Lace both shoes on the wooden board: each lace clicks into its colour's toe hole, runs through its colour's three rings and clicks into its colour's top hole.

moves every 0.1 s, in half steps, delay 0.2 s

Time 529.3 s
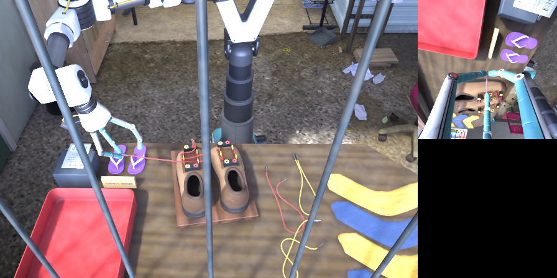C546 R426706440523597505530488595039t500491700i507505700m448530699e397632526

R534534474501480503500
R568558468500476500500
R584568466500474500500
R586572467501474498500
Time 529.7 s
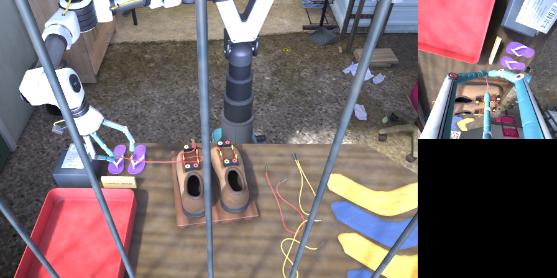C546 R427710436521597507520488597039t500491700i507505700m448530699e401633519

R588572468501474498500
R588574468500474496500
R586572467499474497500e555530436
R575570471499478497500e552530443
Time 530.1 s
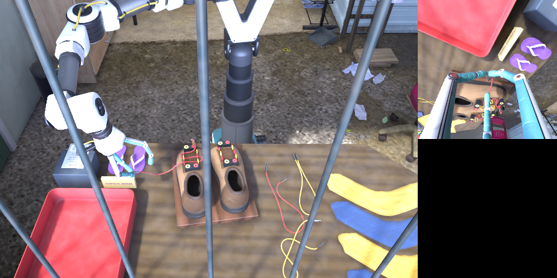C546 R441722430521597512505487599039t500491700i507505700m448530699e409637509

R561566476499482497500
R537562487498490499500
R517558494497494501500
R504556500
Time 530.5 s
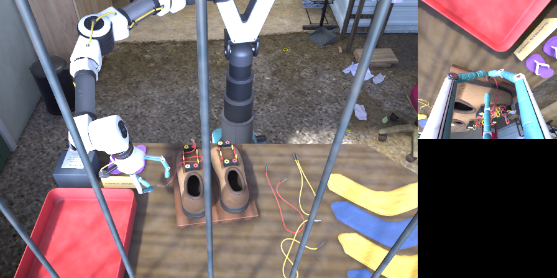C546 R452734426521597514494487599039t500491700i507505700m448530699e416642501

R499556502497500503500
R499556502
R499554502
R499548502497500503500
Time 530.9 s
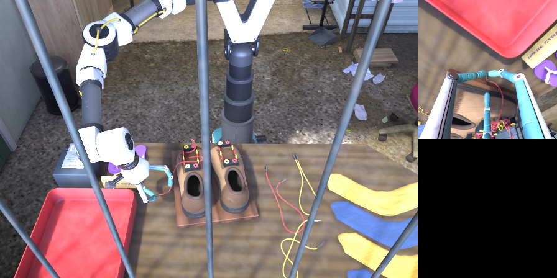C546 R452744425520597513493488599039t500491700i507505700m448530699e418646500

R501538503
R501524503
hold
hold
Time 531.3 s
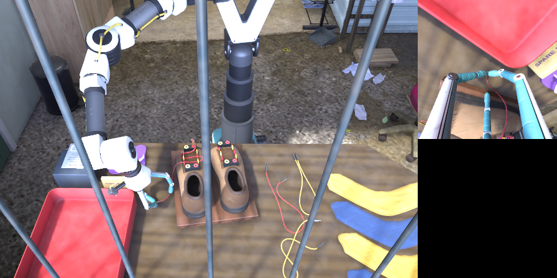C546 R452752425519597512493489599039t500491700i507505700m448530699e420650499

hold
hold
Rt500489500i507504500m518490500
Rt500491499i510506500m516491501
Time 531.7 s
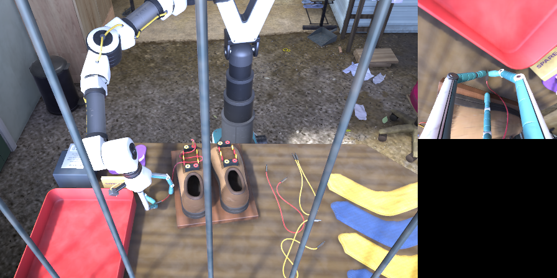C546 R452752425519598512493489599038t500491700i507505700m448530699e420650499

Rt500491499i511507500m515491501
Rt500492500i510506501m513492501
Rt500499501i506503502m513492500
Rt500504501i501499503m514492500
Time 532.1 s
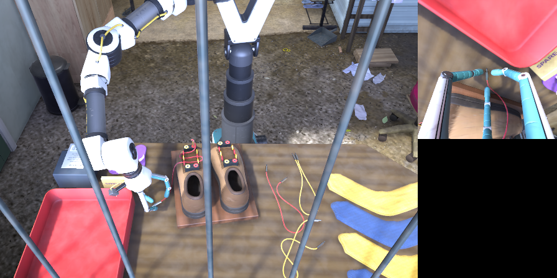C546 R452752425519598512493489599037t500480699i515511699m468518700e420650499

R501498503t500509502i494494503m513493499
Rt500507501i494493502
Rt500502500i492491501
Rt500498499i492491498
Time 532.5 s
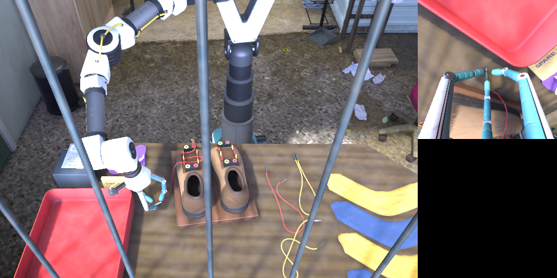C546 R451752425519598512493489599017t500487701i511508702m485509700e420650499

Ri496493497
Ri503500497m501499500
Rt500499500i507506498m501499500
Ri508509500m501498501
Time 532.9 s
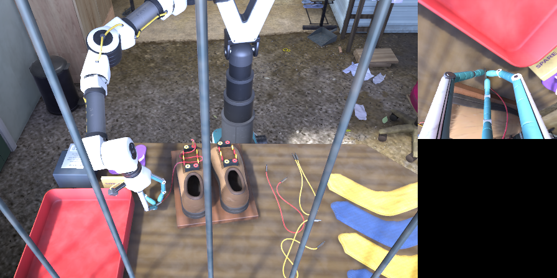C546 R451752425519597512493489599011t500485700i505501699m486508699e420650499

R503494503502502501500i504506501
R503484503501506503500i500501501m501498501
R506464502501514503500i499499501
R511438504502522505500m500500499
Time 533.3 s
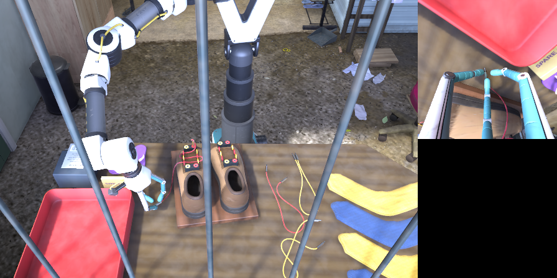C546 R451751425519597512494489599017t500484700i512509699m487507700e420650499

R523412507502528507500i501500501m499501500
R542390508503530508500i501500500m499501500
R557376509503532508500i501500500e494438500
R565370510503532508500m500501500e500438496
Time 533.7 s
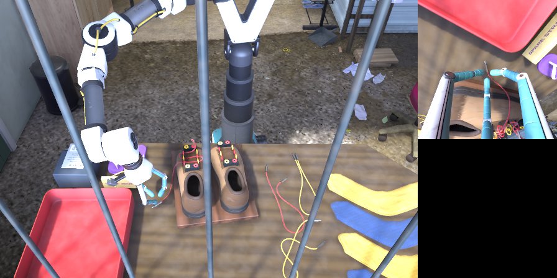C546 R454739425517598510509488599017t500484700i512508700m487507700e417643501

R570374512503532508500
R577382513503532508500
R587400514503532508500
R599420515502534507500
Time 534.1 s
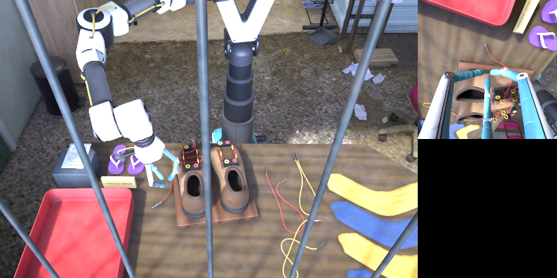C546 R465719427514599509528487595018t500484700i513508700m487508700e417633500

R614444516502534507500i501500500
R626466519502534507500
R637482519502532507500
R642492521502532507500
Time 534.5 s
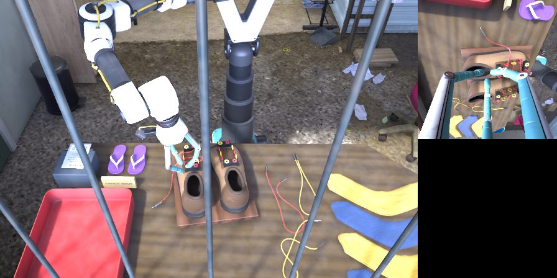C546 R483708429512599507546488588018t500484700i513508700m487508700e422628496

R645496520500532504500
R645496520500532504500
R644498522500534504500
R644500522500534506500
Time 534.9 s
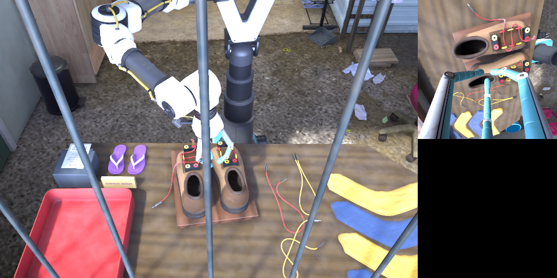C546 R506707432509599506562490578018t500484700i513508700m487508700e434626487

R642504521500534506500
R638508519500532506500
R637514519498532506500
R635518518499532504500e609492467
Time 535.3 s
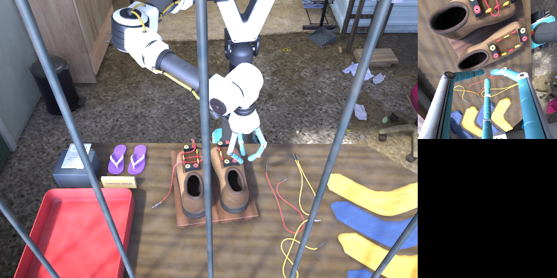C546 R530708435506600504576493564018t500484700i513508700m487508700e451625480

R632522519499534504500
R630522518499534504500
R630526518498534506500
R630526518496532505500
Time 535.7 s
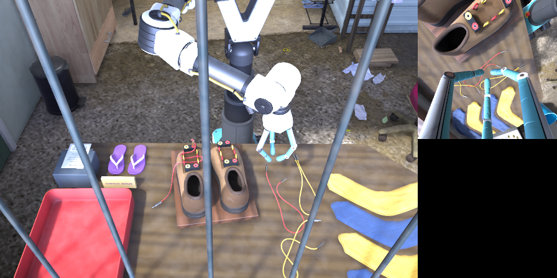C546 R552712438504600503587495549018t500484700i513508700m487508700e470625475

R628524518496532505500
R619520518497530503500
R601518516497524503500
R575514512497518501500
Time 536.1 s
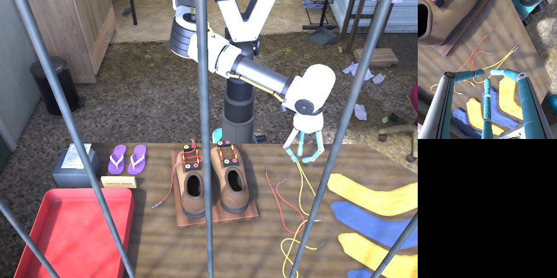C546 R573716441501600501595499531018t500484700i513508700m487508700e491627474

R547508507497512501500
hold
R507498503
hold
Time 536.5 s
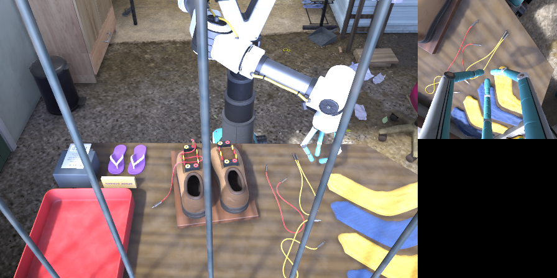C546 R582718442500600500597500523018t500484700i513508700m487508700e501629476

hold
Rt500496501i503502501m496502501
Rt500477505i520512505m479512505
Rt500452506i538522505m461522505
Rt500444501i552530501m448530501
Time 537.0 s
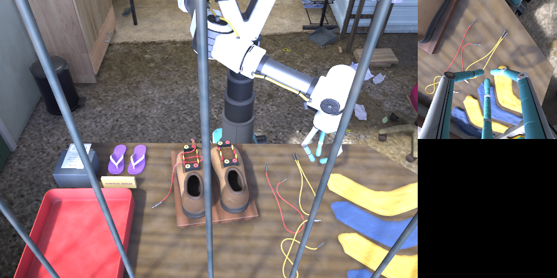C546 R583718442500600500597500523024t500481701i516509701m484509701e501629476

Rt500451495i543525495m457525495
Rt500469494i531518494m469518494
Rt500484496
hold
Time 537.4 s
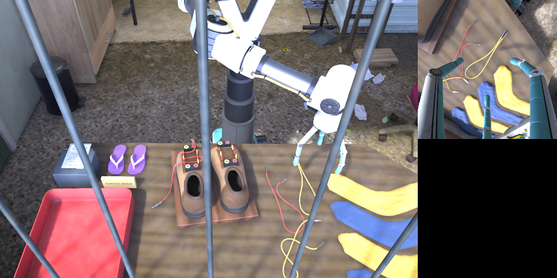C546 R582718442500600500597500523157t500414702i572542702m427542702e501629476

hold
Rt500505500i497498500m503498500
Rt500521506i482489506m518489506
Rt500524506i479488506m521488506
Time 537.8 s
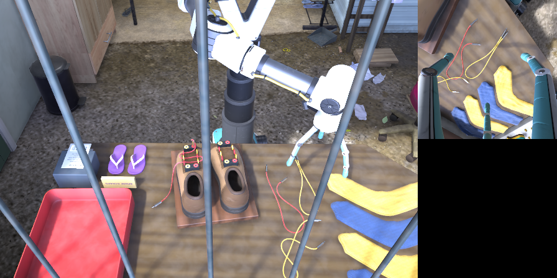C546 R582718442500600500597500523175t500405700i582548700m417548700e501629476

Rt500524504i479488505m521488505
Rt500524502i479488503m521488503
Rt500524501i479488502m521488502
Rt500524500i479488501m521488501
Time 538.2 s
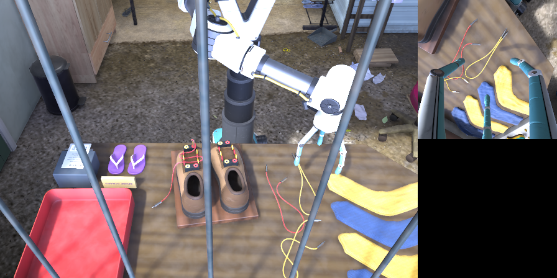C546 R583718442500600500597500523114t500438706i555532707m444532707e501629476

Rt500524498i481489499m520489499
Rt500519497i485492498m515491498
Rt500514496i490494497m511494497
Rt500510496i492495497m508495497
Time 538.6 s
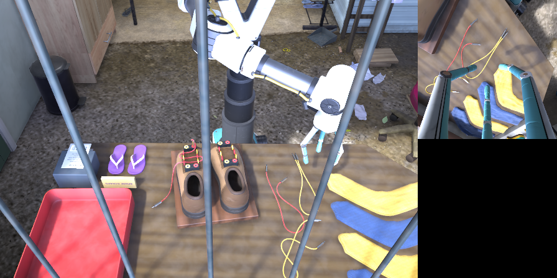C546 R583718442500600500597500523053t500470704i530517707m470517707e501629476

Rt500508497i493496497m507496497
Rt500505498i493496497m507496497
Ri494496496m506496496
R501506503t500481487i512507482m488507482
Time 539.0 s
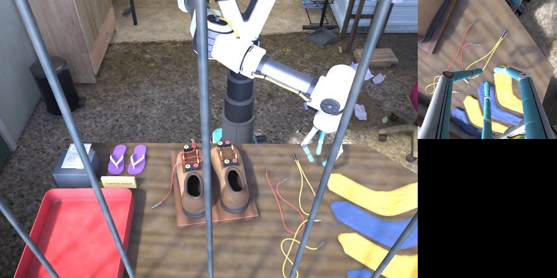C546 R583718442500600500597500523030t500482700i520512703m480511703e501629476

R501520503t500487470i509505468m491506468
R501548503t500493471i507504471m493504471
R501580503t500506483i497498484m503498484
R501608503t500510496i493496496m507495496
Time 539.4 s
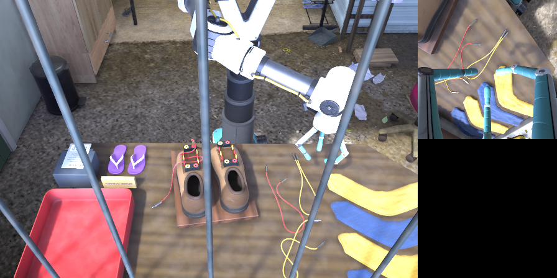C546 R583721442500600500597500523046t500470672i525514672m475515672e502631476

R502620501t500511499i491495499m509495499
R501610503t500503499i497498499m503498499
R501584503t500509495i489494495m511494495
R501552503t500503500i497498500m503498500
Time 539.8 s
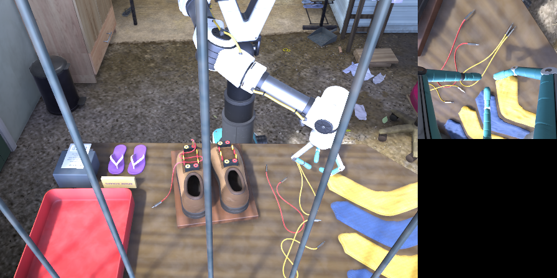C546 R582740442500600500597500523026t500481667i517510667m483510667e504642477

R501526503t500506498i494497498m506497498
Rt500498503i502501503m498502503
Rt500499502m498501502
hold
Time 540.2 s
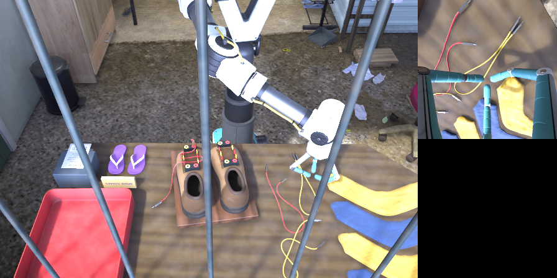C546 R583747442500600500597500523014t500486665i511507666m489507665e505646477

hold
R494508500500506500500
R486520497500512500500
R474538494500524500500
R467552491500530500500
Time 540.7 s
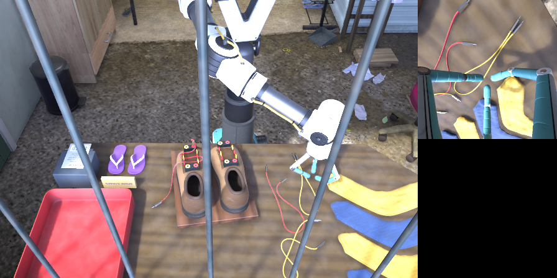C546 R582748442500600500598500521018t500484668i513508668m486508667e505647477

R469554492500528500500
R479548494498522499500
R488536498
R496524500
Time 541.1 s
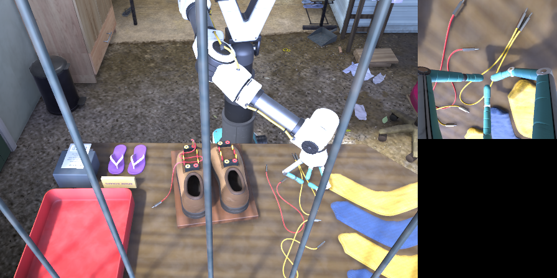C546 R577756440500600500600500506018t500484668i513508668m486508667e502651478

R499514502
R501506503
hold
hold
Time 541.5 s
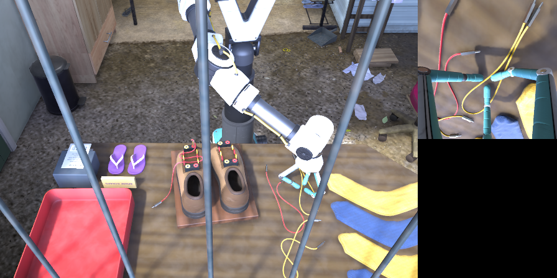C546 R576760440500600500600500502018t500484667i513508668m486508667e502653478

Rt500505500i495498500m504498500
hold
Rt500505500i496497500m504498500
Rt500504501i496497500m504498500
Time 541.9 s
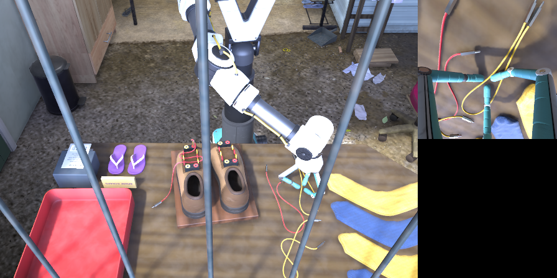C546 R576761440500600499600500502011t500489667i510506668m489506668e502653478

Rt500504501i496497500m504498500
Rt500504501i495498500m504497500
Rt500505500i495498500m504497500
Rt500505500i495497499m504497500
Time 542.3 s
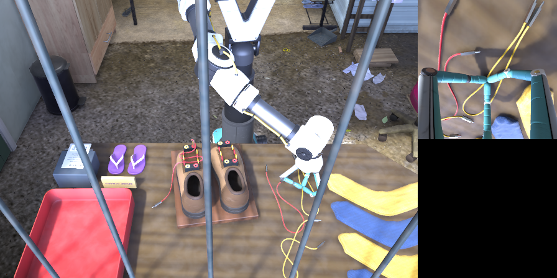C546 R576761440500600499600500503001t500493667i506503668m494504668e502653478

Rt500505500i495497499m505497500
Rt500506499i498499498m506497499
Rt500502498i497498497m503499497
Rt500510493i488492491m512493491
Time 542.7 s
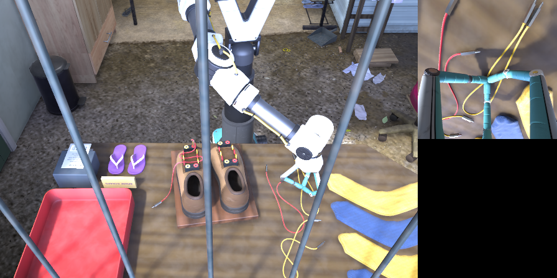C546 R576760440500600499600500503000t500495669i505504670m494503670e502653478

Rt500516488i480487485m520488485
Rt500521484i474484479m525485480
Ri475484480
hold
hold
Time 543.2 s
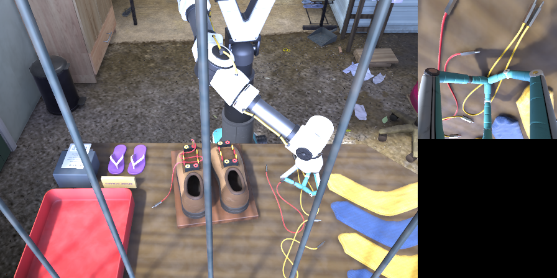C546 R576761440500600499600500503000t500496667i505504668m496504668e503653478

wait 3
R501496498
R501492492
R503486482
R503482471
R501484460
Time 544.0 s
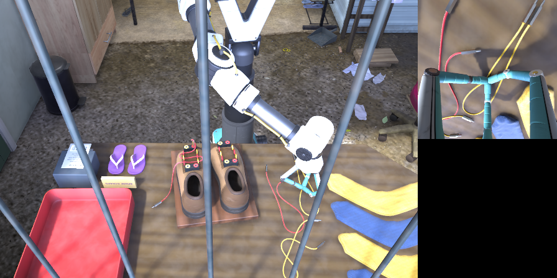C546 R576760438500600500600500503000t500496667i505504668m496504668e503653478

R497490452
R493498446
R492502443
R492502448
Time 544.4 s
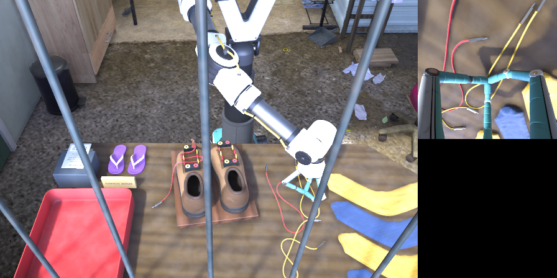C546 R576758430500600500600500503000t500496667i505504668m496504668e507654479

R493502458
R496498473
hold
hold
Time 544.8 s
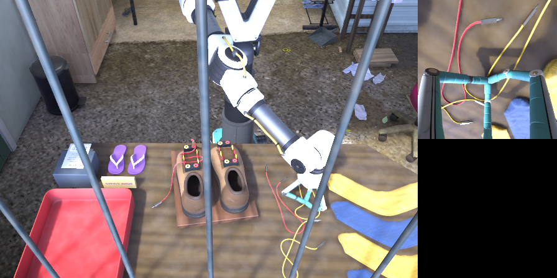C546 R575759422500600500600500503000t500496667i505504668m496504668e513657482

hold
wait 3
R499498504
hold
hold
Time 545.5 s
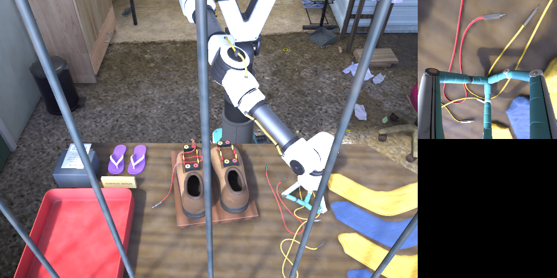C546 R574759422500600500600500503000t500496667i505504668m496504668e514658482

R499496504
hold
hold
hold
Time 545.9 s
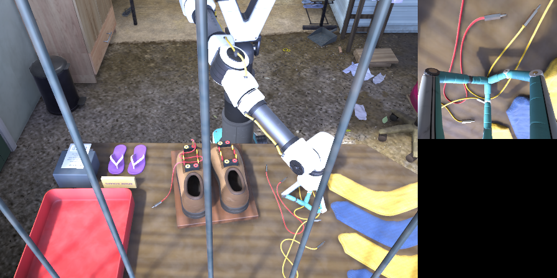C546 R574759422500600500600500503000t500496667i505504668m496504668e513657482

Ri476485481
Rt500513490i483489487m516490487
Rt500499497i497497495m502498495
Rt500489500i508503499m492504499
Rt500488501i510505500m489505501
hold
